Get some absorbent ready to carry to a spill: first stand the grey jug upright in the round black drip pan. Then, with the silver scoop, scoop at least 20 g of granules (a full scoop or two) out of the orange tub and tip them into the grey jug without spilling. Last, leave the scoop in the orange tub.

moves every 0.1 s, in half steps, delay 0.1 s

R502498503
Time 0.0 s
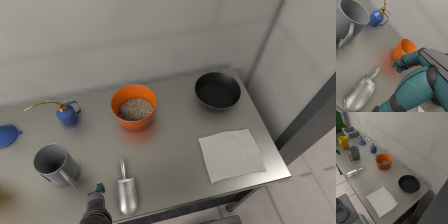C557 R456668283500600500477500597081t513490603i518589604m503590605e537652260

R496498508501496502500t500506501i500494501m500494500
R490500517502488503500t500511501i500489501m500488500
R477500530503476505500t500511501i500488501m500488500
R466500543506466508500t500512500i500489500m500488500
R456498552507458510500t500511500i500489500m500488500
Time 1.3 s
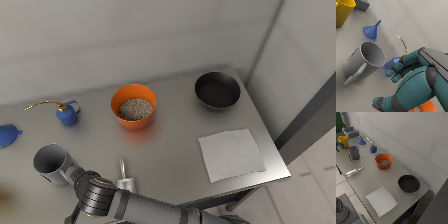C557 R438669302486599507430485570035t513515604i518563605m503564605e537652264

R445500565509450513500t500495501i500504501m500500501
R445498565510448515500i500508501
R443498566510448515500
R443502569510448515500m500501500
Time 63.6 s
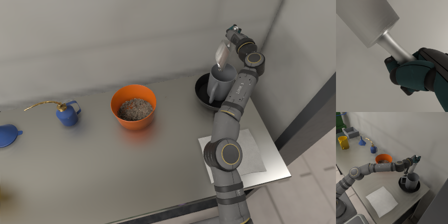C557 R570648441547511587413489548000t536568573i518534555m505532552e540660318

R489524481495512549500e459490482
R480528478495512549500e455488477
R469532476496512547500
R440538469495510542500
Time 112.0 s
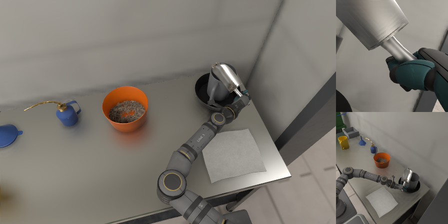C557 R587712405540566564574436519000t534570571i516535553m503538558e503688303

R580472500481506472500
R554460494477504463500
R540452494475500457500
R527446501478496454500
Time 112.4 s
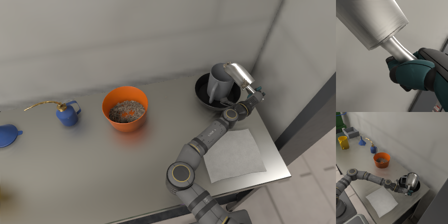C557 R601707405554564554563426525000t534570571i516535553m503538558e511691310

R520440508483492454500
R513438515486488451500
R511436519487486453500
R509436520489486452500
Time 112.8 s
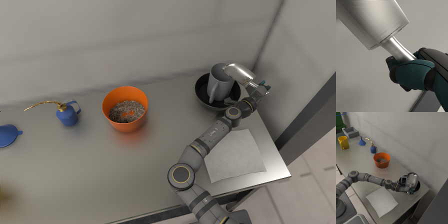C557 R604698406565555552544417534000t534570571i516535553m503538558e512695311

R511436519489486452500
R509436520489484452500
R509436520489484452500
R503438522487484453500
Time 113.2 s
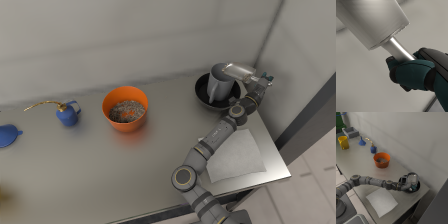C557 R605688409574541554518411542000t534570571i516535553m503538558e517704312

R494440523487484453500
R479446526486484451500e548548506
R469448529488484450500e536530507
R460448530489484452500e527516508
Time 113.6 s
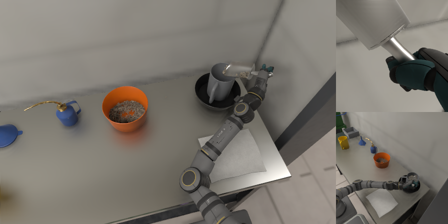C557 R604678413578526557492414550000t534570571i516535553m503538558e525713314

R460446530489486452500e524504510
R458446531489486452500e524500510
R458446531489486452500e524494513
R458448531489484452500e520486515
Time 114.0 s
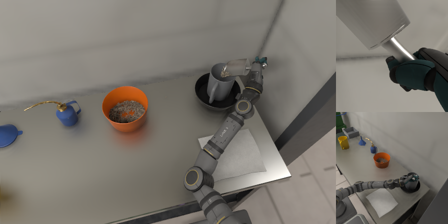C557 R598670418578509562466423554000t534570571i516535553m503538558e529714315

R457448530487484453500e516480516
R453456530486484451500e509472516
R444464529486484451500e501472512
R439472528488484450500e494470509
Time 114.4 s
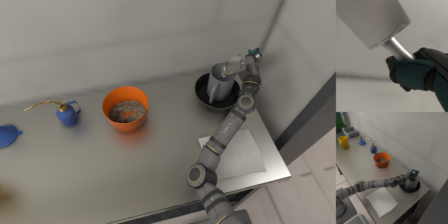C557 R591662423573494568444438555000t534570571i516535553m503538558e531712317

R434476528489484452500e490468507
R433480527489484452500e488464508
R432482528487486453500e486458507
R432482528487486453500e482452505
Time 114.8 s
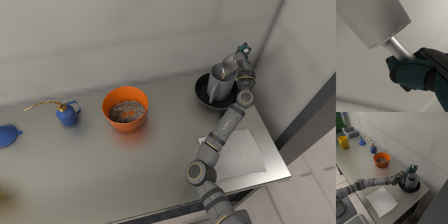C557 R579657428562479575424462553000t534570571i516535553m503538558e530706319

R430484529487486453500e485450506
R431488526487484453500e486450505
R429494524486484451500e493462505
R430504522486484451500e495470503
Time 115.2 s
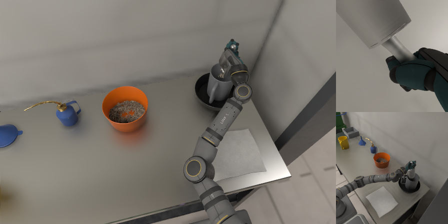C557 R569655432552471580415484549000t534570571i516535553m503538558e528700320

R429514520486484451500e494474502
R430518519487484453500
R432520518487486456500
R440518515489488459500
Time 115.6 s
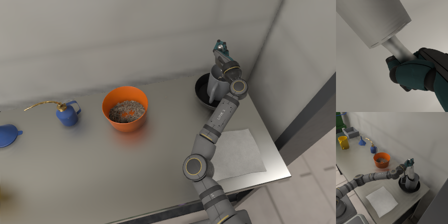C557 R556658436535465587410513541000t534570571i516535553m503538558e527696320

R449516514489490464500
R459512511492490471500e501486502
R468508507492492478500e497484499
R481504504e496482501
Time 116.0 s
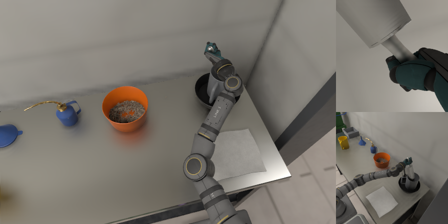C557 R548660438524464590412530536000t534570571i516535553m503538558e527694320

R489502502497498492500
hold
hold
hold
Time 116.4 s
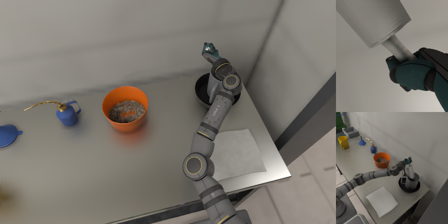C557 R547660438522464591412534534000t534570571i516535553m503538558e527693320

hold
hold
hold
R499498498
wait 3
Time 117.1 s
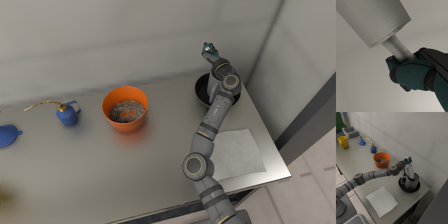C557 R547660438522464591412534535000t534570571i516535553m503538558e526693320

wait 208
R514488503499502506500
R526476506497506514500
R547460511497510527500
R560448517495512535500
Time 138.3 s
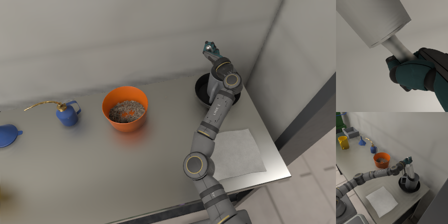C557 R549658439525466591412531536000t534570571i516535553m503538558e527692320

R571438519495514542500
R573432518495516545500
R554434511493516546500
R523440501493516543500
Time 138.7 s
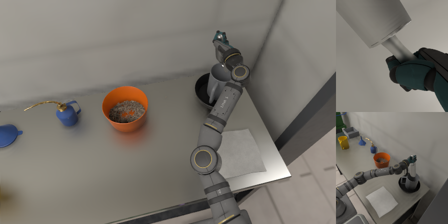C557 R559650442538475589410512542000t534570571i516535553m503538558e532684322

R467460484495512535500e459476482
R417480467497510524500e420498468
R378498458499506516500e395518451
R363508453498506511500e394518445
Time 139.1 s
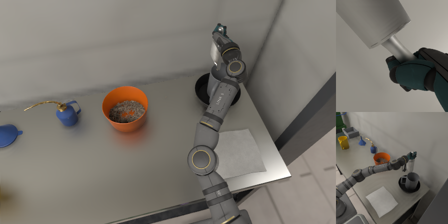C557 R555644439547485587412497548000t534570571i516535553m503538558e529678320

R361514453
R361518453
R361522453
R361524453
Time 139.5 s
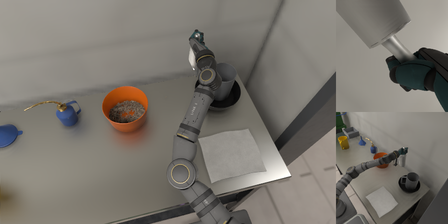C557 R530647431550488586413494549000t534570571i516535553m503538558e509682309

R361524453501500502500e435514431
R362524454e445512434
R362524454e451502432
R362524454e457490430
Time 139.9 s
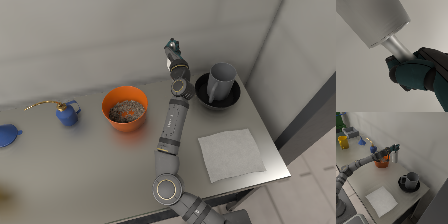C557 R511651425550487586413493549000t534570571i516535553m503538558e502683301

R361524453e462476431
R362524454e471462437
R362526454e480446443
R367530455
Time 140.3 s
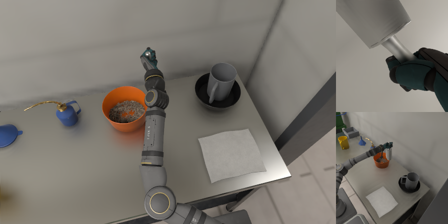C557 R490655418550487586413493549000t534570571i516535553m503538558e496681291

R388546461
R415568469
R454592483
R487608495
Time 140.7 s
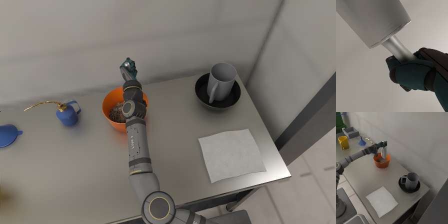C557 R472662412550487586413493549000t534570571i516535553m503538558e494676285

R507612500
R518608505
R530588508
R542562512
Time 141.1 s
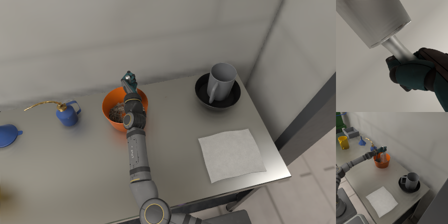C557 R473681412550487586413493549000t534570571i516535553m503538558e492694284

R553534514
R555516513
R552504512e518548512
R551500514
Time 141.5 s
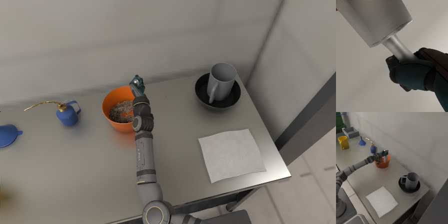C557 R479686414549487586413493549000t534570571i516535553m503538558e494701285

R551498514
R548500513
R536500509t501500499i502501501m503495494
Ri503502502
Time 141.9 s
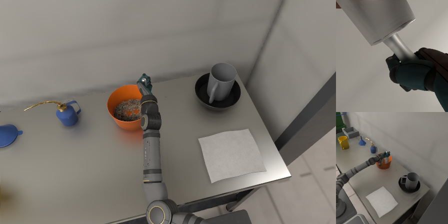C557 R487686416550488586413493549000t534570571i516535552m503538558e497708287

Ri504503503
Rt501500500m502498497
Ri502503499m502499497
Ri500503497m502498496
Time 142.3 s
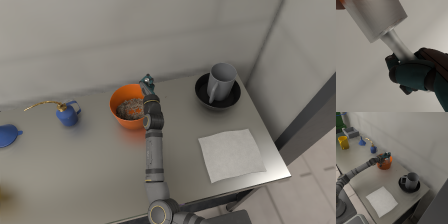C557 R488686417550487586413493549000t536569571i519536556m507532554e498710288

hold
hold
hold
hold
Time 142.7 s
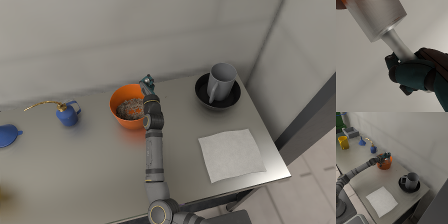C557 R488686417550487586413493549000t537569571i519536555m508531552e498710288

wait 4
Ri498499497
Rt498501500i496499496
Ri496499495
Ri497501494
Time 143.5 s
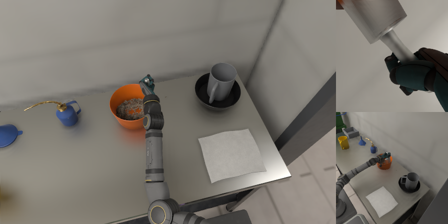C557 R488686417550487586413493549000t537569571i517534554m508531552e498710288

Ri499502495
Ri501503496
hold
hold
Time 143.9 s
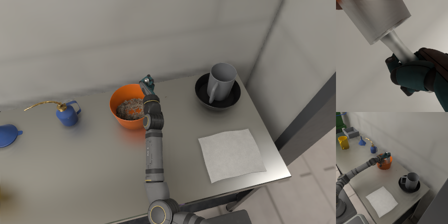C557 R488686416550487586413493549000t535569572i516534553m507530551e498710288

hold
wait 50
Rt497501501i502502501m496506505
Rt499501500i502504501m496507504
Ri503505501m496508503
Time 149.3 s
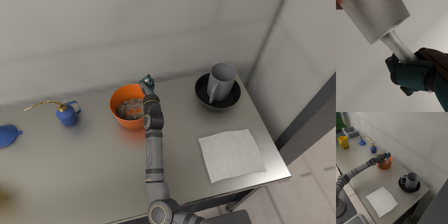C557 R488686417550487586413493549000t535569572i516534553m506531552e498710288

Ri503505500m498508502
Ri503504499m499505500
Ri502502497m501502497
Ri501500494m503498493
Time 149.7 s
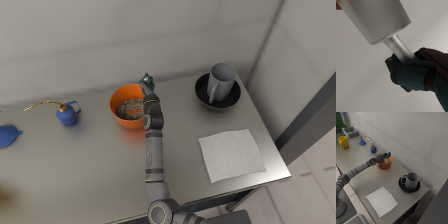C557 R488686416550487586413493549000t535569573i519537556m502538557e498710288

Ri499499493m504497493
Rt500501498i497499493m504496494
Rt501501498i496499493m505497494
hold
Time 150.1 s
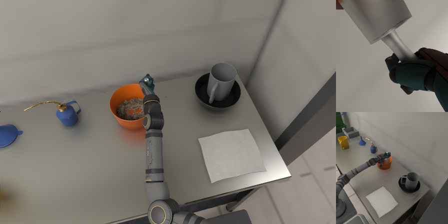C557 R488686417550487586413493549000t535569572i518535553m506533553e498710288

hold
Ri501503503m496503504
R503498501t499501500i502505505m496505506
R504498502i503505504m496506505
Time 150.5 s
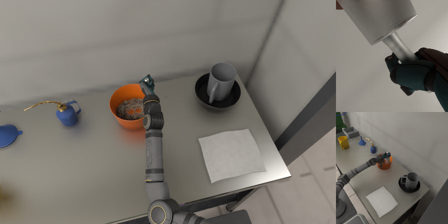C557 R488686417550487586413493549000t537569571i516533551m507532551e498710288

Rt498501500i503507503m497507504
Ri502505501m499504501
Ri502503498m500501497
hold
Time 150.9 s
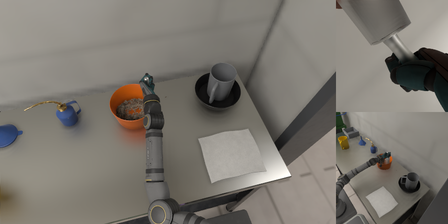C557 R488686417550487586413493549000t536570572i519538557m502538558e498710288

hold
hold
hold
hold
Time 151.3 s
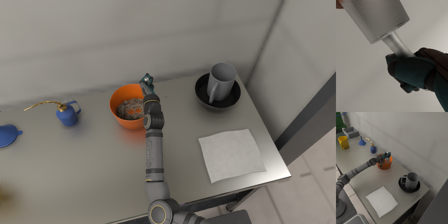C557 R488686417550487586413493549000t535570572i520537556m503536556e498710288

hold
hold
Re495492496
Re489480495
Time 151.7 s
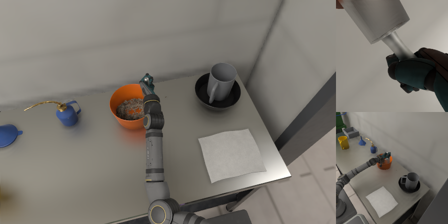C557 R488686417550487586413493549000t535570571i520537556m503536556e498710288

Re484468491
Re483462490
Re484462491
Re486462490
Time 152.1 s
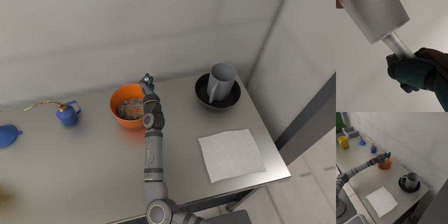C557 R488686417549487586413493549000t535570571i520537556m503536556e496706287

Re487460492
Re488460494
Re490460492
Re491454497
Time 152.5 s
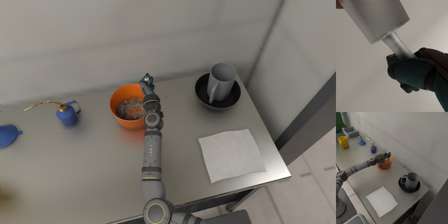C557 R488686417550487586413493549000t535570571i520537556m503536556e494699286

Re492448498
Re493440500
hold
hold
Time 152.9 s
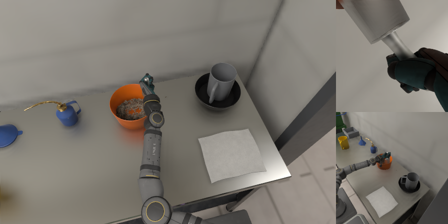C557 R488686417549487586413493549000t535570571i520537556m503536556e493693285

R503498501e507400507
R503500501e517372515
R502496499498500501500e527362518
Re524410517
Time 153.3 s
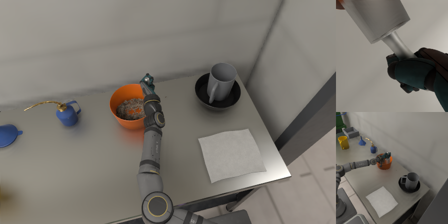C557 R489686417550488586413493549000t535570571i520537556m503536556e494677287

hold
hold
hold
hold
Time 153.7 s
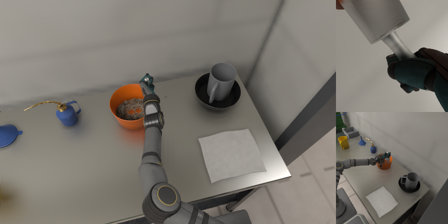C557 R488686417550488586413493549000t535570571i520537556m503536556e496671288

hold
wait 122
R502504499497498507500
R500510500496496512500
R498516501494494519500
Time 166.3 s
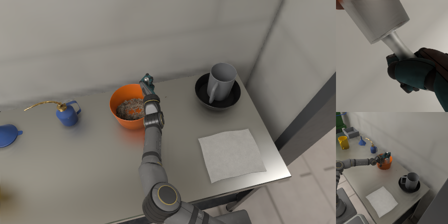C557 R488686417549488586413493549000t535570571i520537556m503536556e496671288

R498518501493494522500
R503522501490494524500
R508524497490494524500
R514530495488496525500
